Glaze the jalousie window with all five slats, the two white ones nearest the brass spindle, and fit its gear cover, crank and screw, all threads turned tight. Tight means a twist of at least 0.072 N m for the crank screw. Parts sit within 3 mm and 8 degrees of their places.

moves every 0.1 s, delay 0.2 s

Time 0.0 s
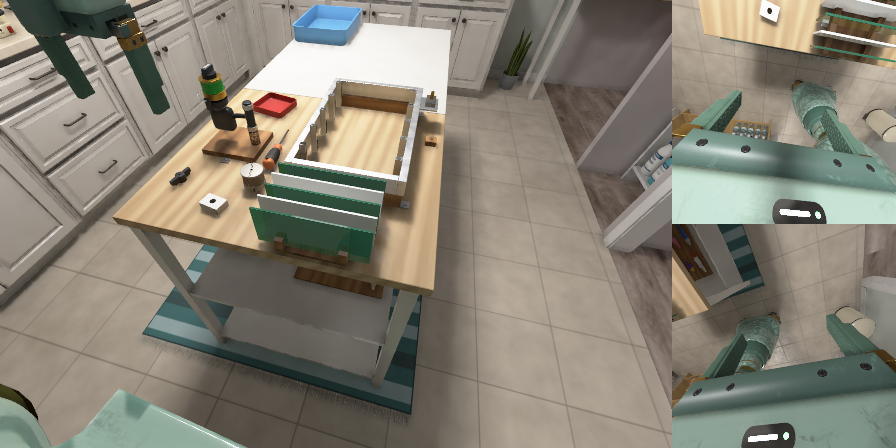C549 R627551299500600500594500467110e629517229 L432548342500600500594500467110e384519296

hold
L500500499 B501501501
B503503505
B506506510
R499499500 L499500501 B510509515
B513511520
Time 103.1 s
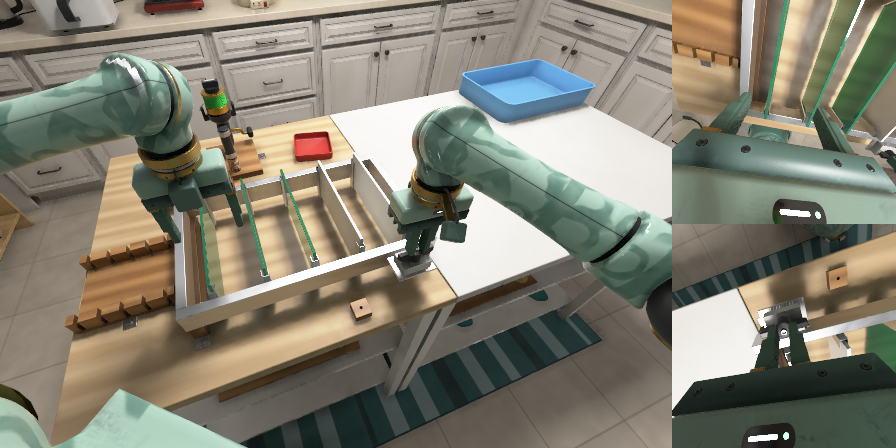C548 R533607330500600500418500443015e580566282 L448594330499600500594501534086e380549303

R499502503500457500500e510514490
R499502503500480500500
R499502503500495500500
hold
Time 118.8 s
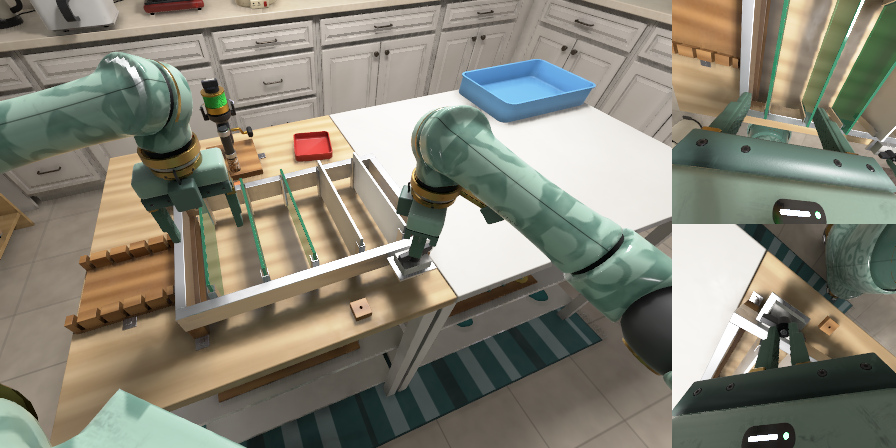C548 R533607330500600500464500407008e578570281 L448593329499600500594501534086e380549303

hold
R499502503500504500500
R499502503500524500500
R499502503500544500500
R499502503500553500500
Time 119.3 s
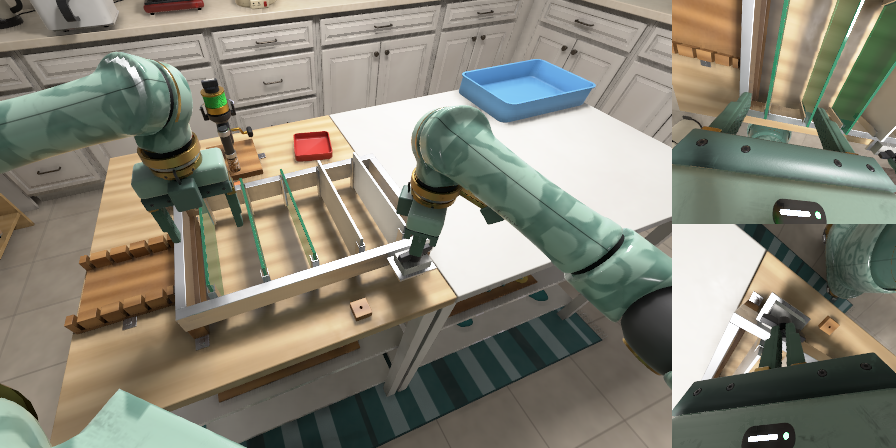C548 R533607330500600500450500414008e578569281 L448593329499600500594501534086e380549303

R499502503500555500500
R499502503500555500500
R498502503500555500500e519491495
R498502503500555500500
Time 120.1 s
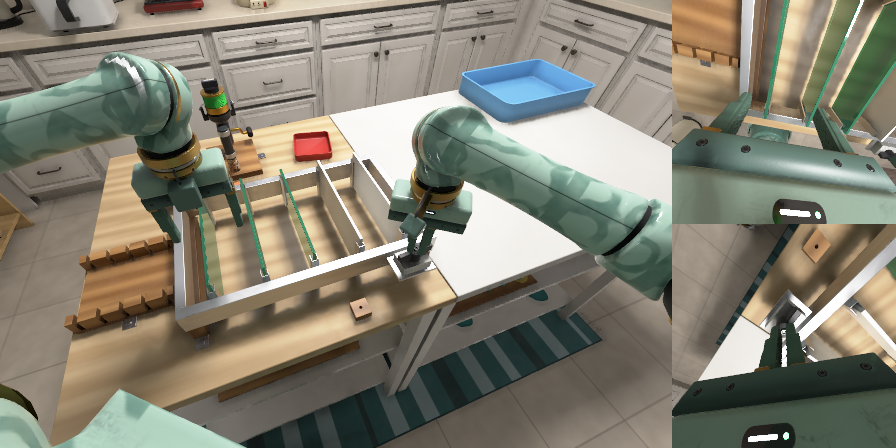C548 R533607330500600500413500549008e582558283 L448593329499600500594501534086e380549303

R498502503500554500500
R498502503500554500500
R497502503500555500500
R497502503500556500500
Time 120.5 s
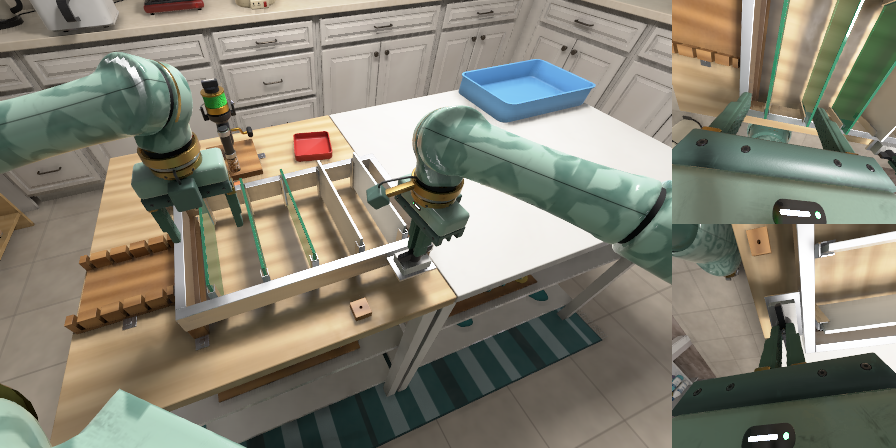C548 R533607330500600500477500597008e583552284 L448593330499600500594501534086e380549303

R497502503500555501500
R497502503500555501500
R497502503499555501500
R497502503499555500500
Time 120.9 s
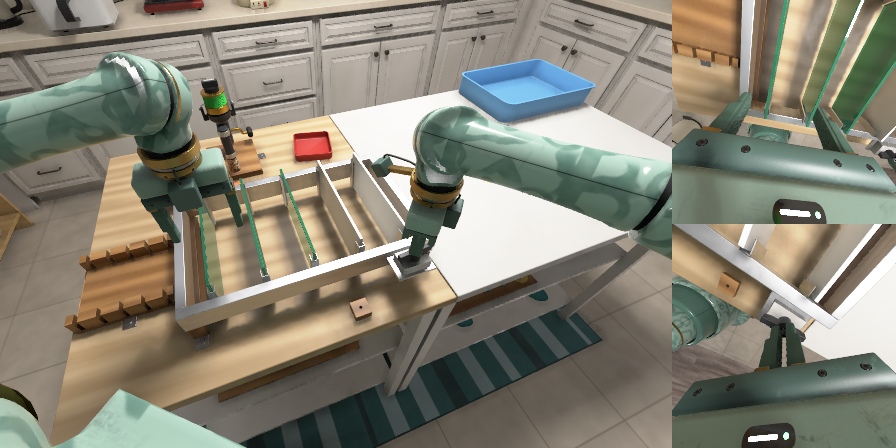C548 R533607330500600500557500582008e583546285 L448593330499600500594501534086e380549304

R497502503500556500500
R497502503500555500500
R497502503500555500500
R497502503500555500500
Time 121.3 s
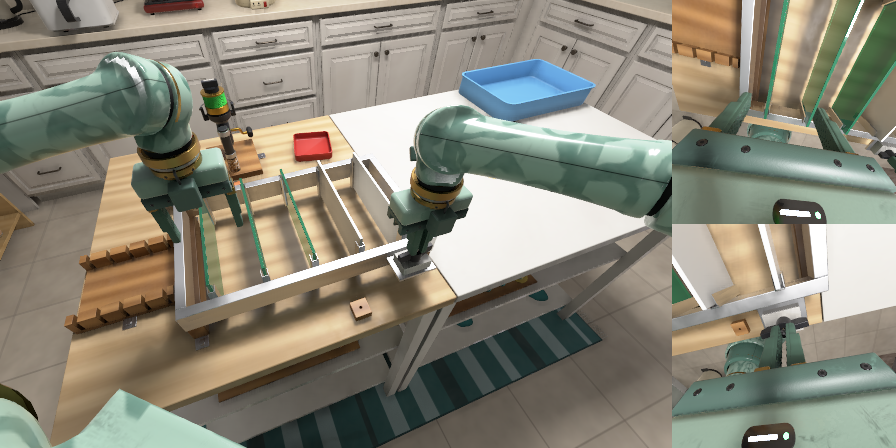C548 R534607330501600500600499502008e583540285 L448593330499600500594501534086e380549304

R497502503500555501500
R496502503500555501500
R496502503499554500500
R496502503499555500500
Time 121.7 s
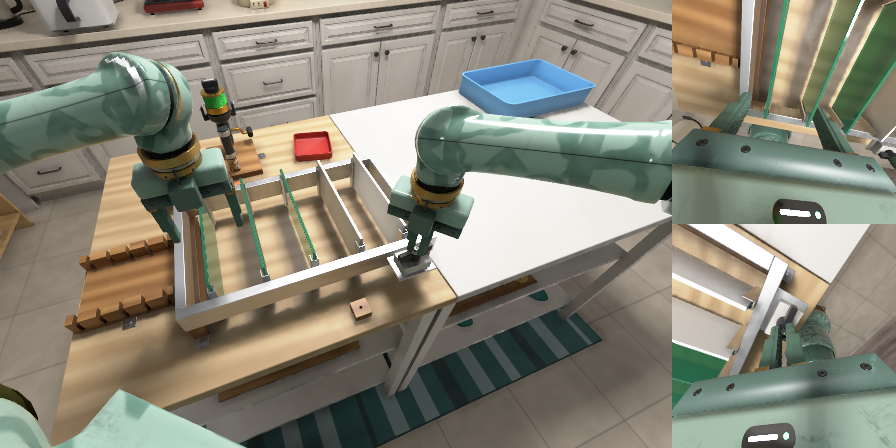C548 R534607330500600500568500427008e581533286 L448593330499600500594501534086e380549304

R496502503500552500500
R496502503500532500500
hold
R496502503500501501500
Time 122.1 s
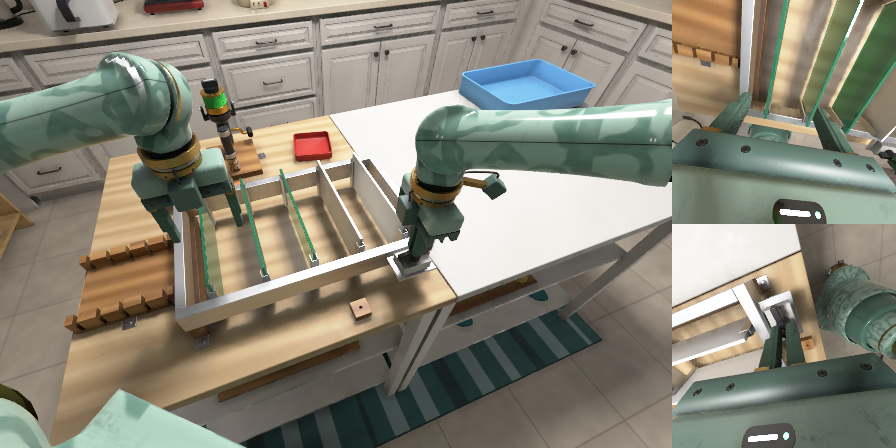C548 R534607330501600500506500400008e578528286 L448593330499600500594501534086e380549303

hold
R496502503500499501510
R496502503500499501507
R498502503500496500500
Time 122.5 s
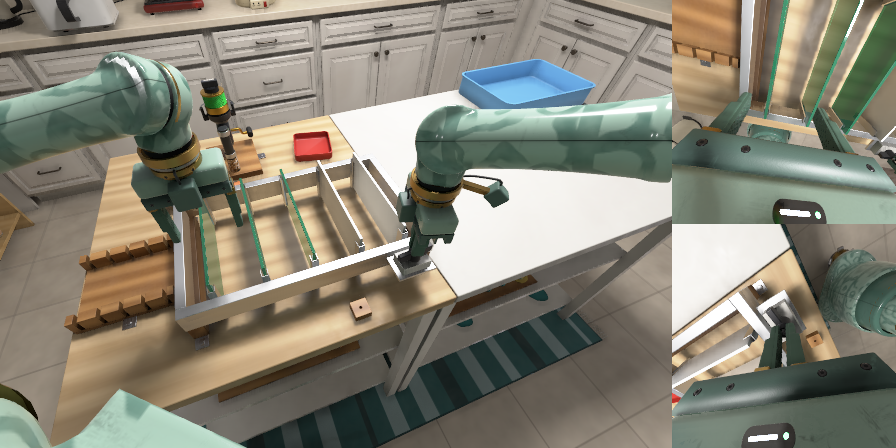C548 R533607330500600500504500400018e578528286 L448593329499600500594501534086e380549303

R500502503500477500500
R500502503500456500500
R500502503500446500500
R500502503500444500500
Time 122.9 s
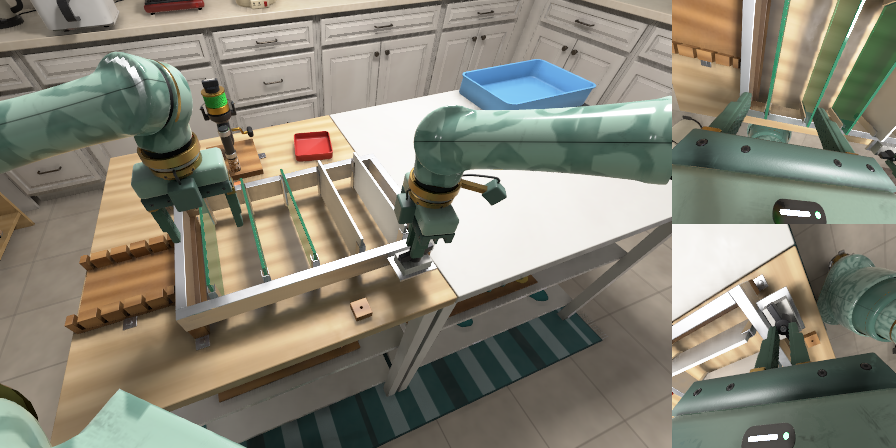C548 R533607330500600500528500404015e580531286 L448593329499600500594501534086e380549303

R500502503500444500500
R500502503500445500500
R500502503500446500500
R500502504500445500500
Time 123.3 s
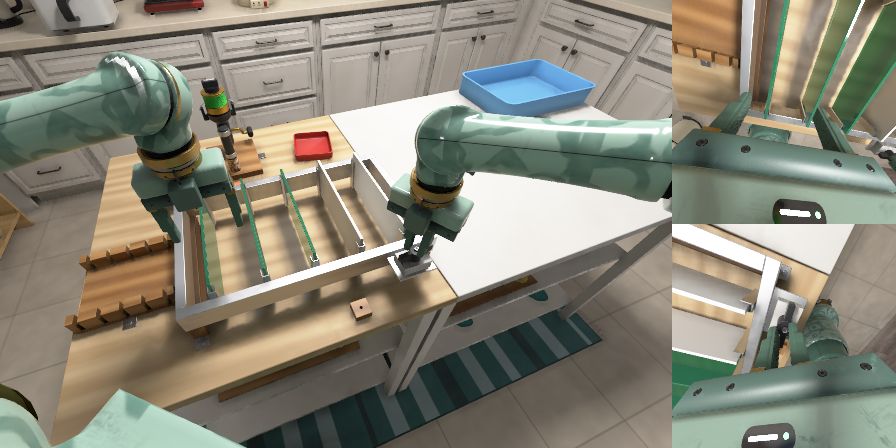C548 R533607330500600500594500466015e582538285 L448593329499600500594501534086e380549303

R500502503500444500500
R500502503500445500500
R499502503500445500500
R499502503500445500500
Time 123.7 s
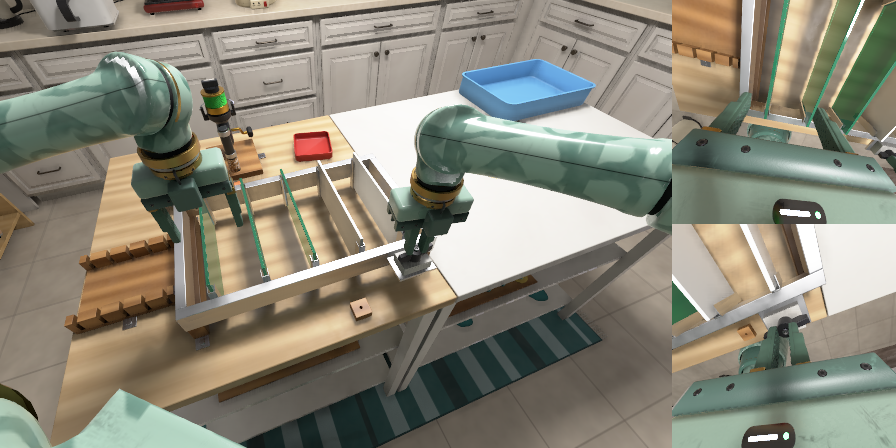C548 R533607330500600500588501548015e583544285 L448593329499600500594501534086e380549303

R499502503501446500500
R499502503501446500500
R500502503500445499500
R499502503500445499500
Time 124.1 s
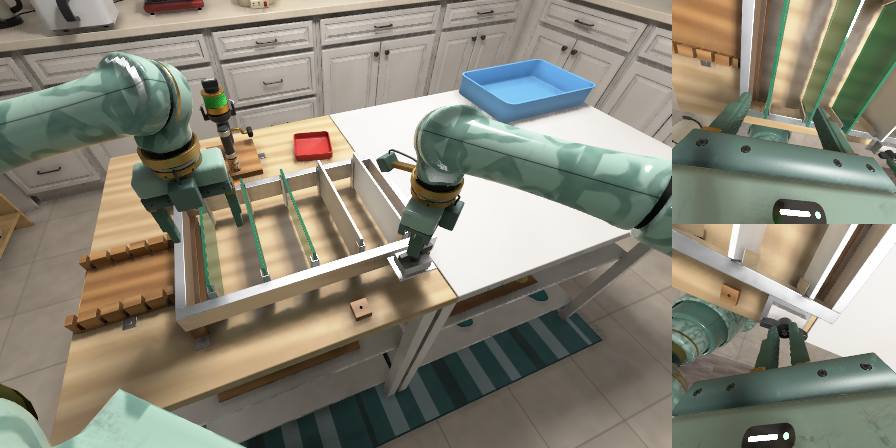C548 R533607330500600500524500597015e584550284 L448593329499600500594501534086e380549303

R499502503500445500500e514515490
R499502503500445500500
R500502503500445500500
R499503503500445500500
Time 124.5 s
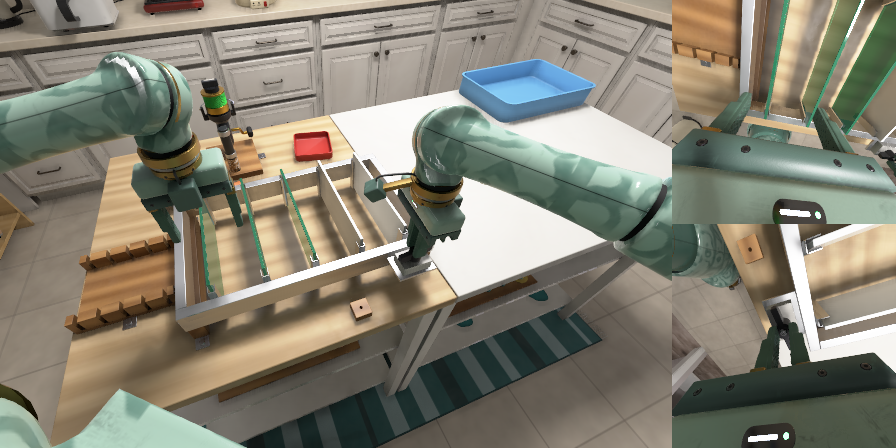C548 R533607330500600500444500583015e583556283 L448594330499600500594501534086e380549303

R499502503500445500500
R500502503500445500500
R500503503500444500500
R499502503500445500500e511516490
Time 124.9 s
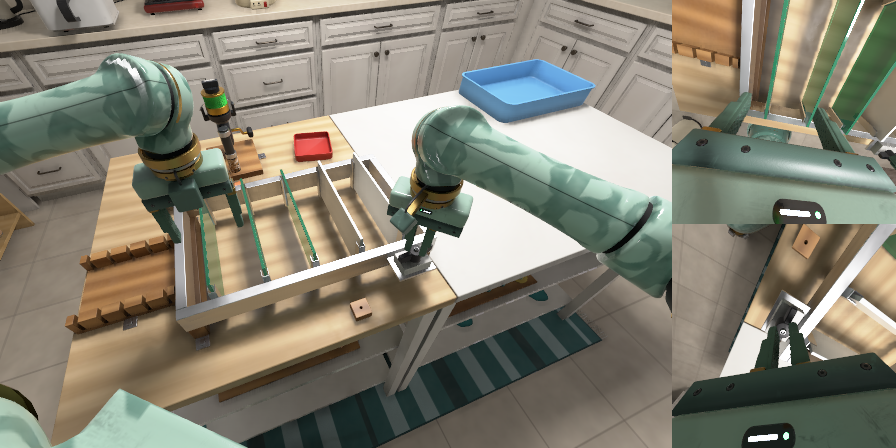C548 R533607330500600500403500524015e581561283 L448594330499600500594501534086e380549303

R499502503500445500500
R499503503500445500500
R499502503500445500500
R499503503500449500500
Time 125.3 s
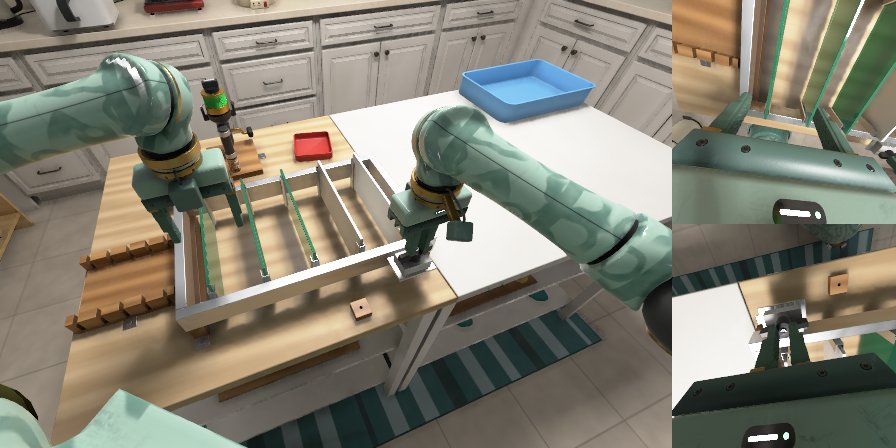C548 R533607330500600500417500444015e579567281 L448594330499600500594501534086e380549303

R499505503500469500500
R499506503500489500500
R500507503
R500507503499500500485
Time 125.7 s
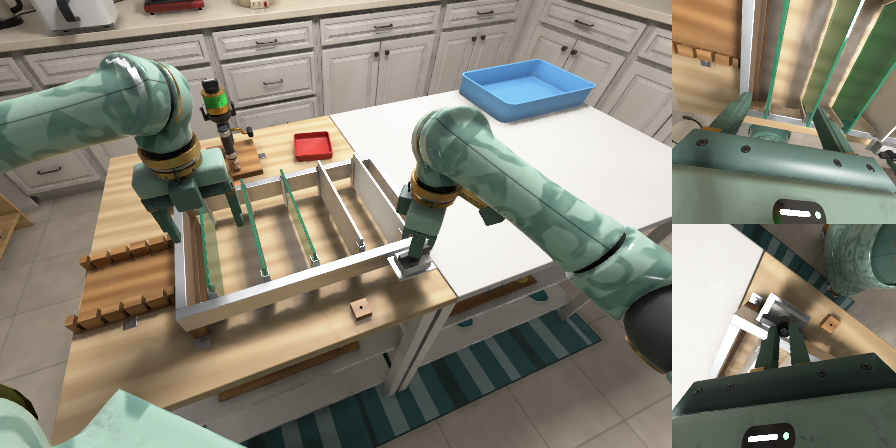C548 R533607330500600500464500407015e578570281 L448594330499600500594501534086e380549304

Re513507492
hold
hold
R500507503500505500500
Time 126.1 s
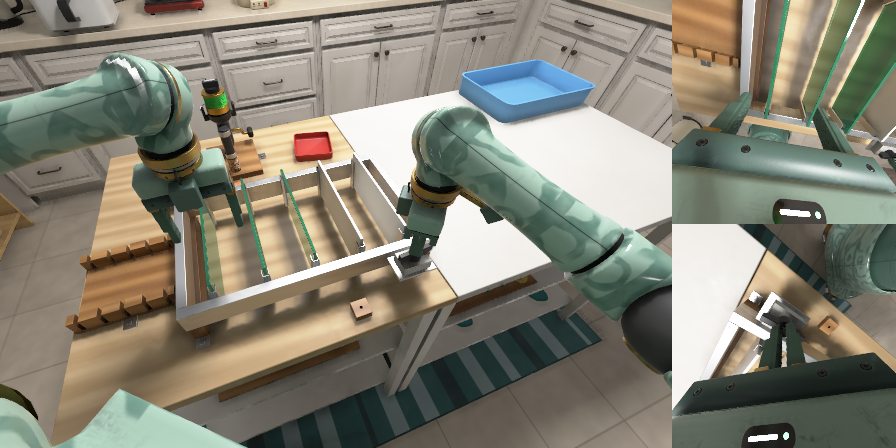C548 R533607330500600500465500406008e577570281 L448594330499600500594501534086e380549304

R500507503500524500500
R500507503500545500500
R499507503499555500500
R499507503499557500500
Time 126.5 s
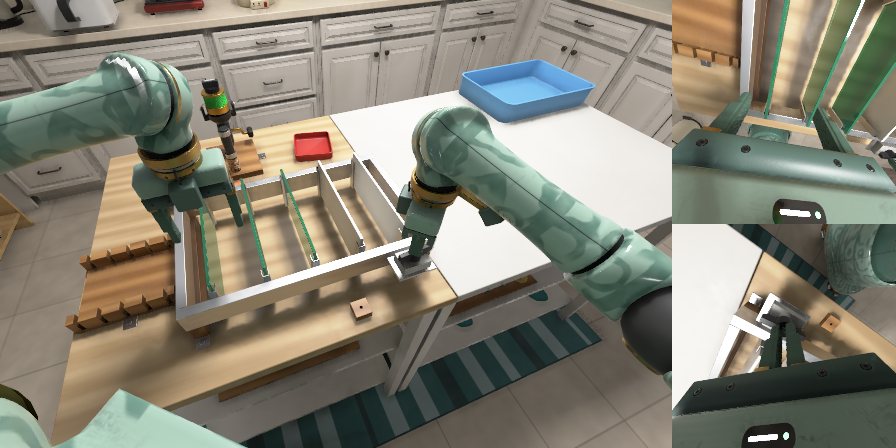C548 R533607330500600500444500417008e579568281 L448593330499600500594501534086e380549304

R499507502499557500500
R499507502499556500500e520493494
R499507502499557500500e519494494
R498506502500557500500
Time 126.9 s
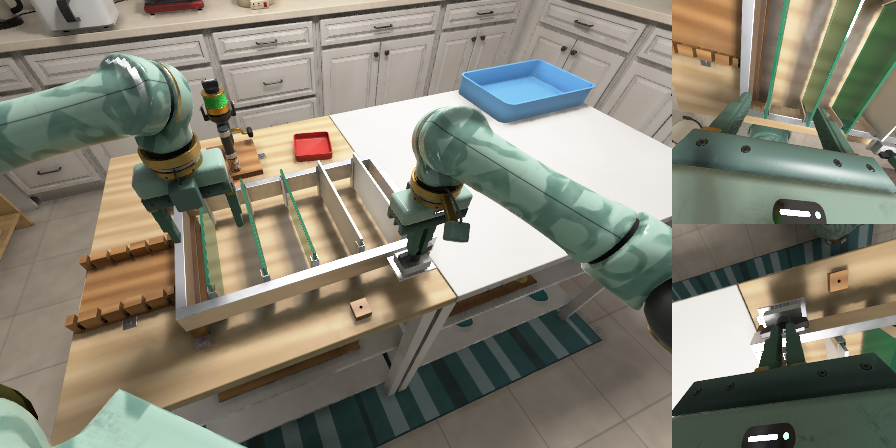C548 R533607330500600500400500497008e581563282 L448594330499600500594501534086e380549304

R498506502499556500500
R498506502499556500500
R498506502499557500500
R497506502500557500500
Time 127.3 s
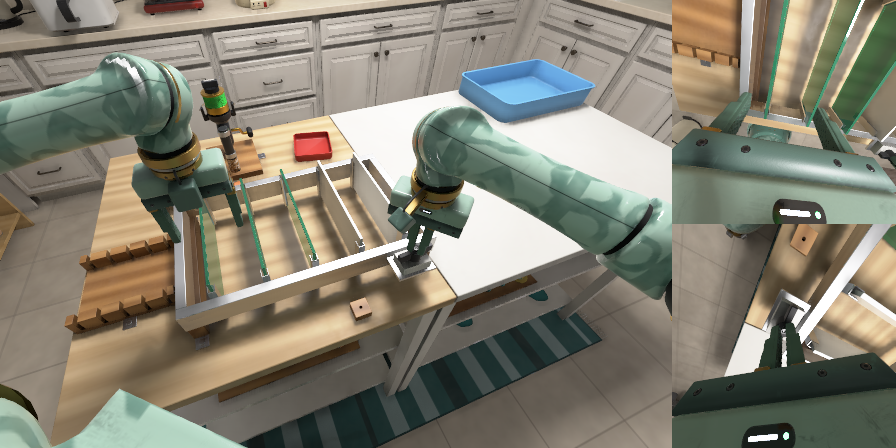C548 R533607330500600500431500572008e582557283 L448593330499600500594501534086e380549304

R497506503500557500500
R497506503499557501500
R497506503499557501500
R498506503500557500500
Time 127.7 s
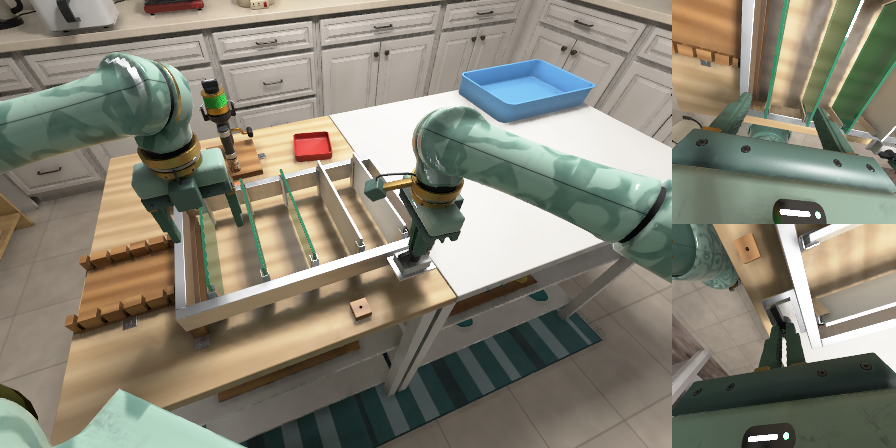C548 R533607330500600500507500600008e583552284 L448593330499600500594501534086e380549304

R498506503500557500500
R498506503499557500500
R498506502499556500500
R498506502500556500500
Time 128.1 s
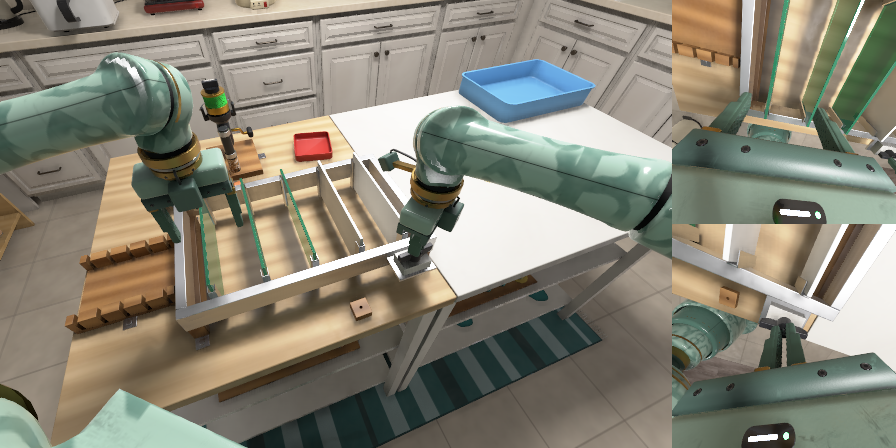C548 R533607330500600500572500569008e583546285 L448593330499600500594501534086e380549304

R497506502499557500500e514489494
R497506502499557500500
R497506502500557500500
R497506502500554500500
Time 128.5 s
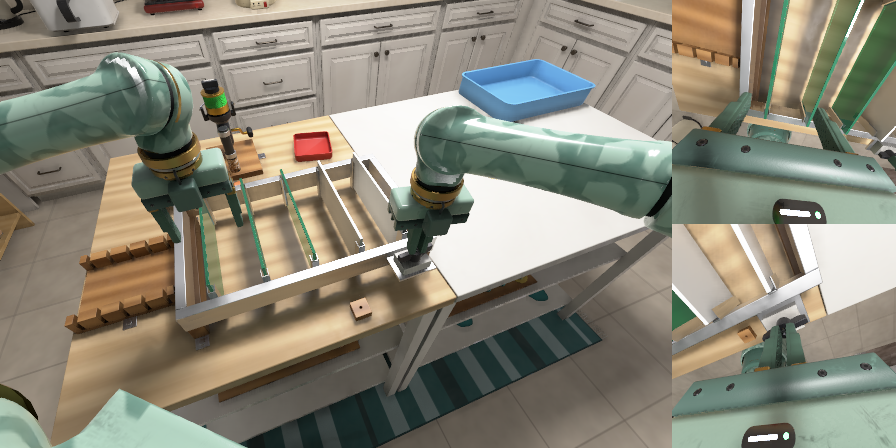C548 R533607331501600500600499493008e582541286 L448593330499600500594501534086e380549304

R497506502499534500500
R497506503499513501500
hold
hold
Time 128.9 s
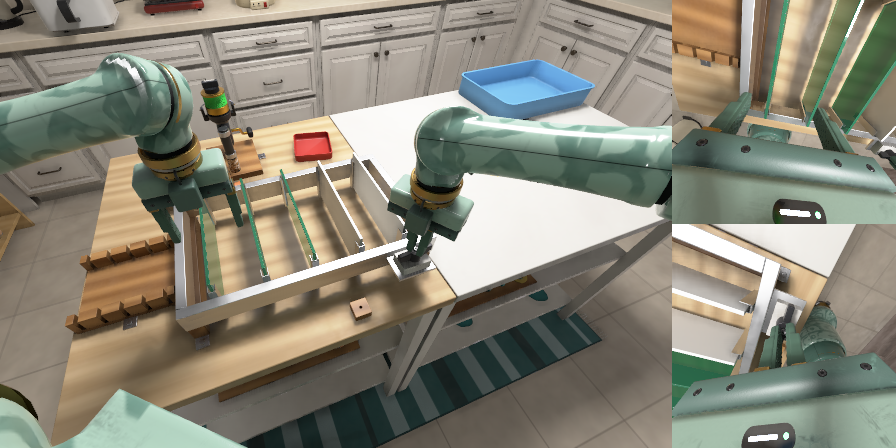C548 R534608330500600500578499438008e582537286 L448594330499600500594501534086e380549304

R497506503500524500500
R497506503500548500500
R497506503499556500500
R497506503499553500500
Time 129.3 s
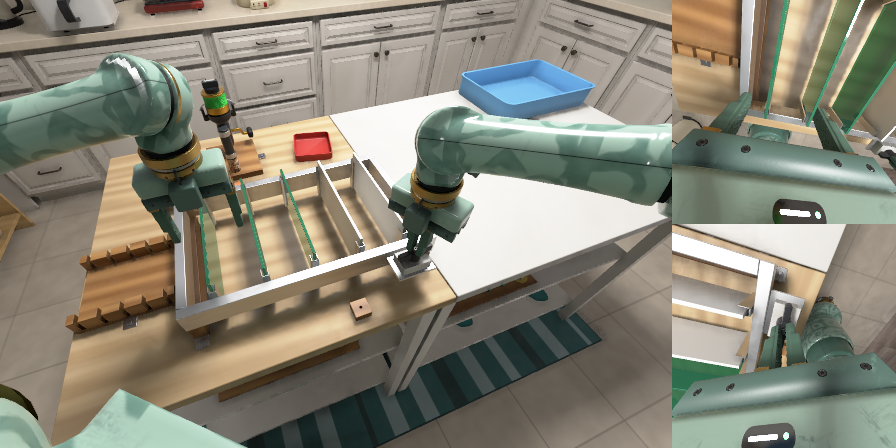C548 R533608330501600500561500421008e581535286 L448593330499600500594501534086e380549304

R498506503500533501500
R499506503500513500500
hold
hold
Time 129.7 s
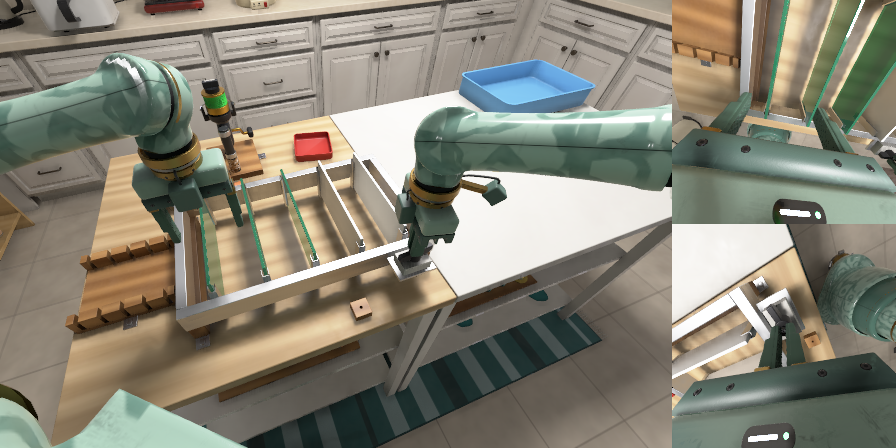C548 R533608330500600500506500400008e580531286 L448594330499600500594501534086e380549304

R499506503499501501512
hold
R499506504500501500500
hold
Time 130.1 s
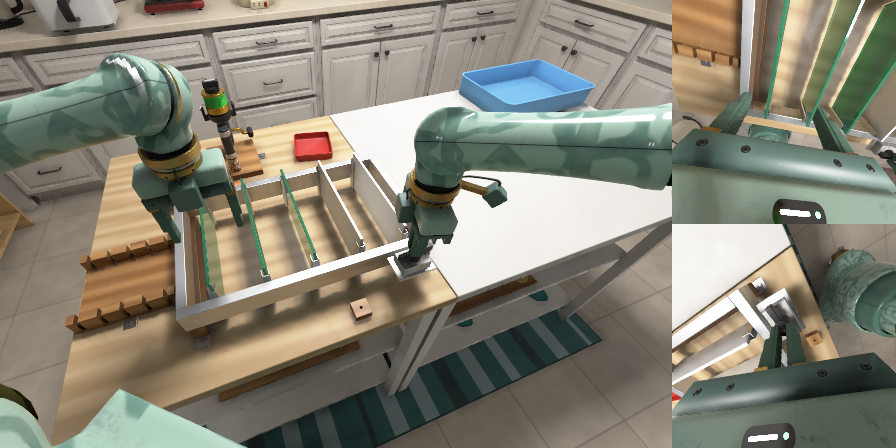C548 R533608330500600500505500400020e580531286 L448593330499600500594501534086e380549304

R500505504
R500498504
R500488504
R499476503
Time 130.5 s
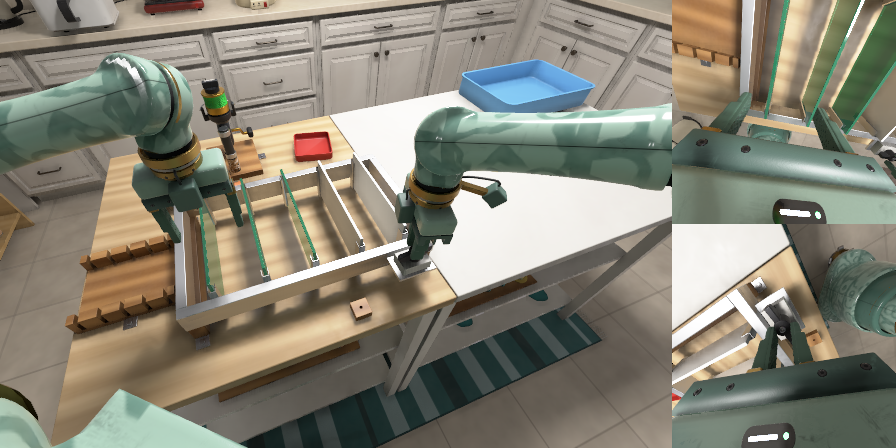C548 R533607330500600500505500400020e580530286 L448594330499600500594501534086e380549303

R499470503
R499468503
R500470503 L499503502
R500476503
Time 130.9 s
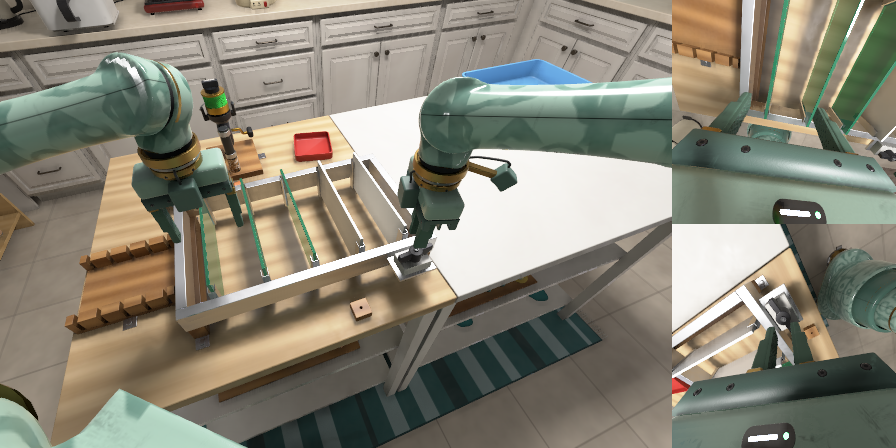C548 R533596330500600500505500400020e580522285 L448593330499600500594501534086e380549304

R500485503
R499493504
hold
hold
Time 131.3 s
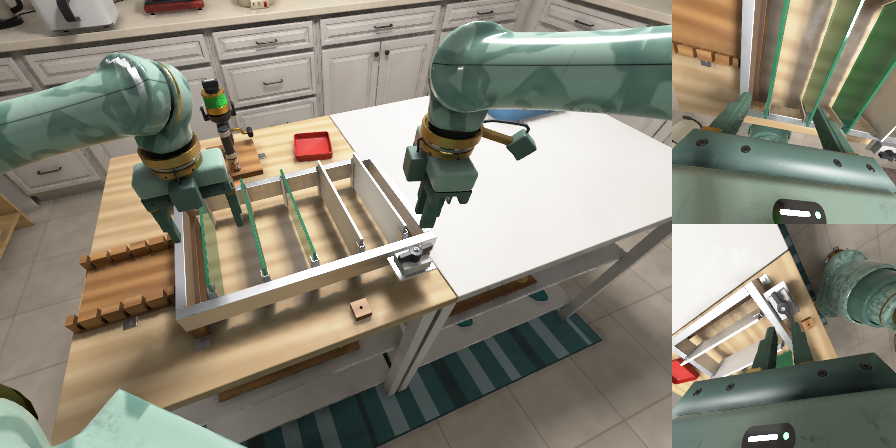C548 R533586330500600500504500400020e580518283 L448593330499600500594501534086e380549303

hold
hold
hold
hold
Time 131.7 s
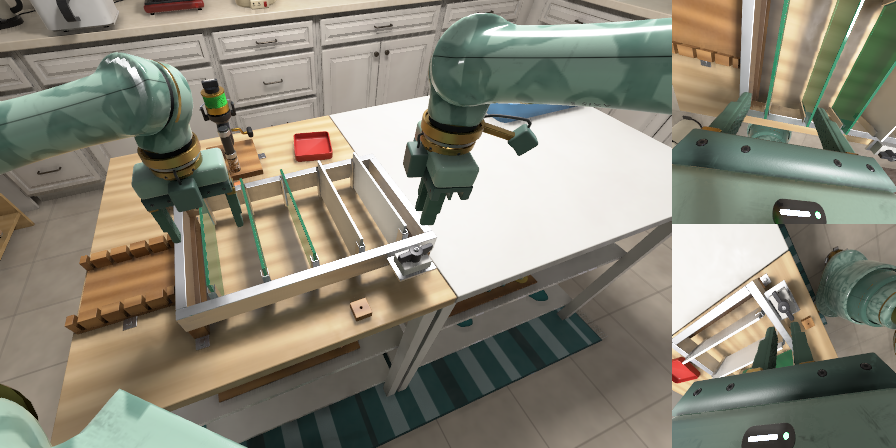C548 R533586330500600500505500400020e580518283 L448593330499600500594501534086e380549303

hold
hold
hold
hold
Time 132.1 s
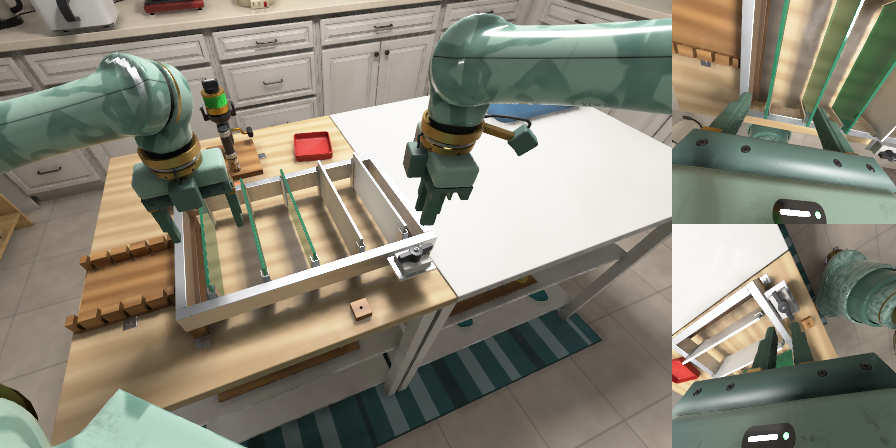C548 R533586330500600500505500400020e580518283 L448593330499600500594501534086e380549303

hold
hold
hold
hold
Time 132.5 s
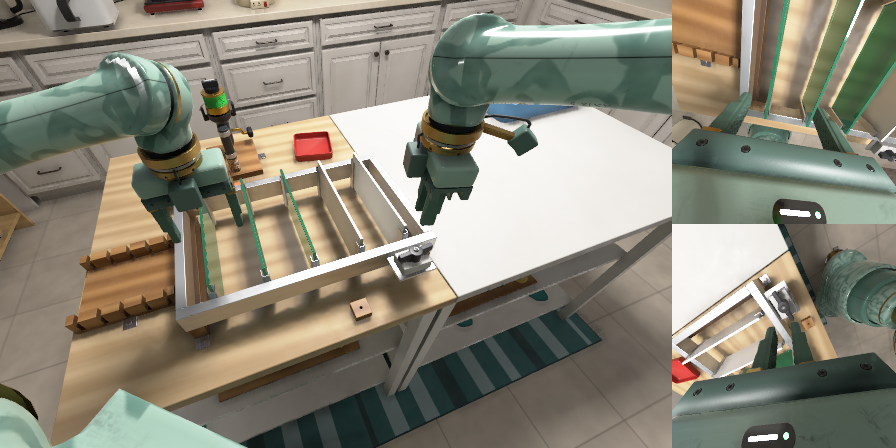C548 R533586330500600500505500400020e580518283 L448593330499600500594501534086e380549303

done
